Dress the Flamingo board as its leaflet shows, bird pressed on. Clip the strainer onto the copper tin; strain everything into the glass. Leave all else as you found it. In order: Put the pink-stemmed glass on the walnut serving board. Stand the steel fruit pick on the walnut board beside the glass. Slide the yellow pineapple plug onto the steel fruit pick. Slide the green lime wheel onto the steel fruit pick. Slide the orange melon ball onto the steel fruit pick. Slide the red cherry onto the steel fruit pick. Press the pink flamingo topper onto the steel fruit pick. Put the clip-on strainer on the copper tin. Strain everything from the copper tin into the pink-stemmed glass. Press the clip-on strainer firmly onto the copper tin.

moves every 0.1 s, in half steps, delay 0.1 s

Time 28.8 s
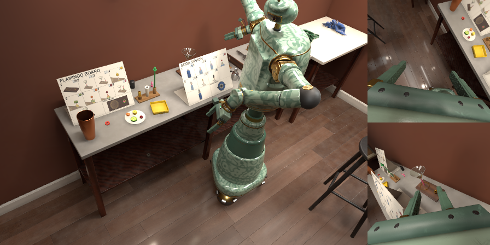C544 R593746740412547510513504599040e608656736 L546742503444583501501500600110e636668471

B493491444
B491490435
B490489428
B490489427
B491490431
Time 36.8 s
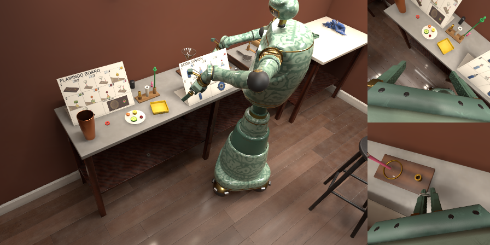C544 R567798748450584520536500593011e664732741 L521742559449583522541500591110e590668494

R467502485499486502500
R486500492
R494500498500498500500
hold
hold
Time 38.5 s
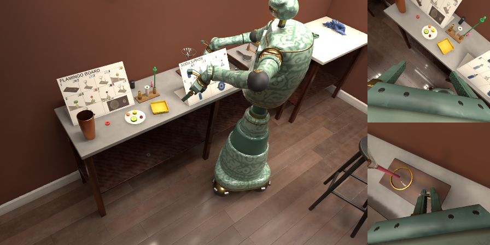C544 R550805747447584513524500597011e648738735 L521742559449583522541500591110e590668494

R500520500
R500512500
hold
hold
R502500501500500500528
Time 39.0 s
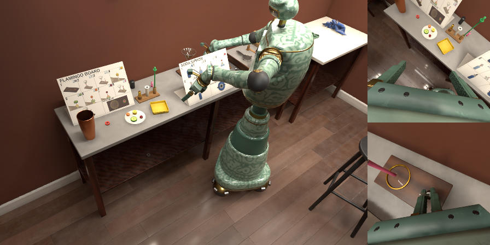C544 R550809747447584513524500597011e647739733 L521742559449583523541500591110e590668494

hold
hold
R500498500
hold
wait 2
R510492497
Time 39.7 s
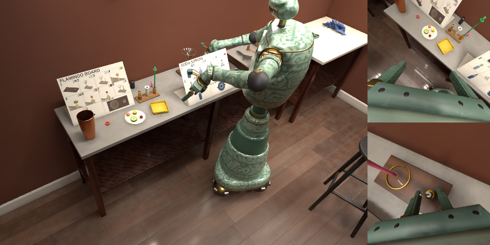C544 R550809747447584513524500597039e647739733 L521742559449583523541500591110e590668494

R519480494
R536464490
R547448484498500499500
R534428472498500495500
R510412461498500493500
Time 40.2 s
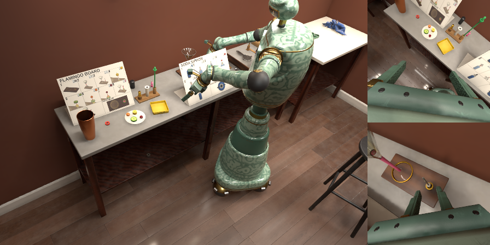C544 R558800745448584513524500597039e655736738 L521742559449583523541500591110e590668494

R492404454498498493500
R485400454498498493500
R485400456e474482507
R485400456
R485400454
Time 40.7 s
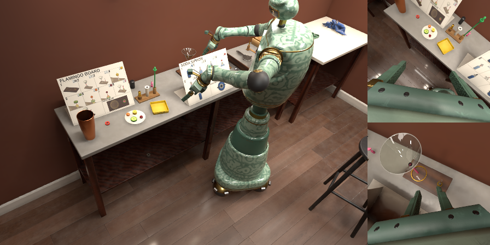C544 R556775733452587512524500597039e654729742 L521742559449583522541500591110e590668494

R484400453500498500500
R482408457499498502500
R485422460501498503500
R488442470501498503500
R493464480
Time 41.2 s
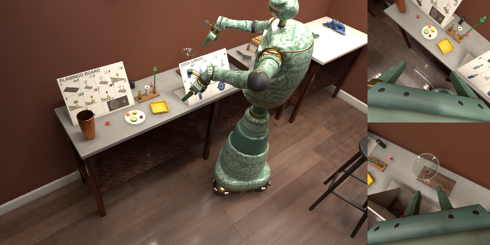C544 R552753723450586512523499597039e645724743 L521742559449583522541500591110e590668494

R495484490
hold
R500498500
hold
hold
B502503499
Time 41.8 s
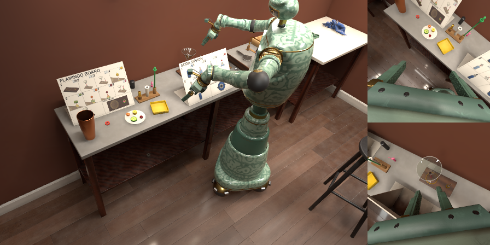C544 R551749721450586512522500598039e642722743 L521742559449583523541500591110e590668494

B505507499
B508513498
B512518498
B516524497
B519528497
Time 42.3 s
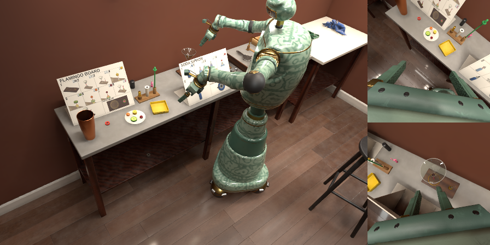C544 R546749717450586512523500597039e638722740 L515742555449583523541500591110e585668491

B521533496
B524537496
B527541495
B529544495
B531547494
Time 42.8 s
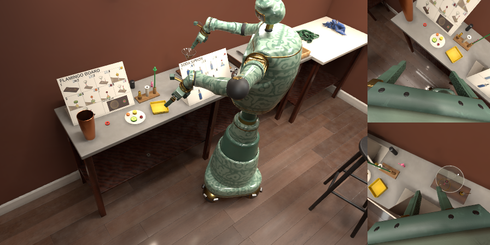C544 R530749705450586513524500597039e623722727 L496742544449583524543500590110e566668479

B532548494
B533550494
B534551494
B533551494
B534551494
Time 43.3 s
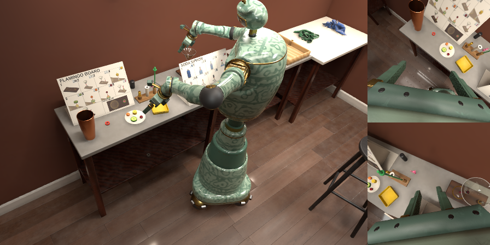C544 R507749690450586514526500596039e601722710 L470742529450583525545500590110e539668463

B533549494
B532549494
B529545495
B528542495
B526540495
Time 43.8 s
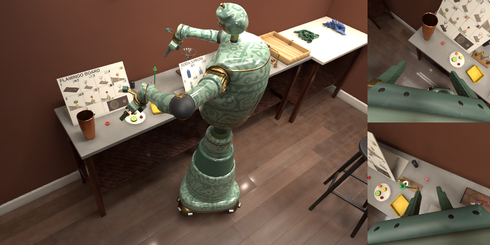C544 R484749675451586515528499596039e579722693 L444742514451583526546500589110e512668447

B523536496
B521532496
B518526497
B514521497
B510516498
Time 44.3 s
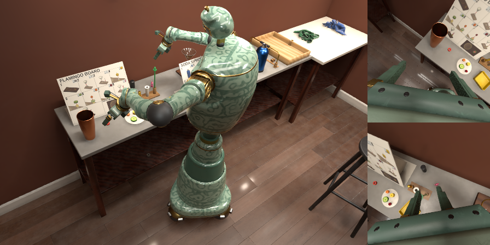C544 R469749665451586516530499596039e563722681 L426742505451583526548500588110e492668437

B507511499
hold
hold
hold
hold
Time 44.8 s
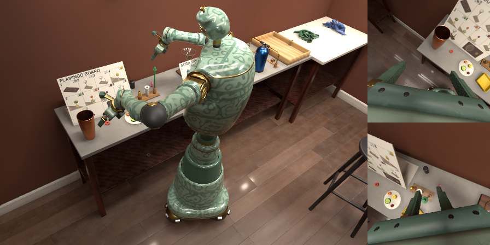C544 R466750663451586516530500595039e558722678 L423742504451583527548500588110e487668434

hold
hold
hold
hold
R493502491501500498500
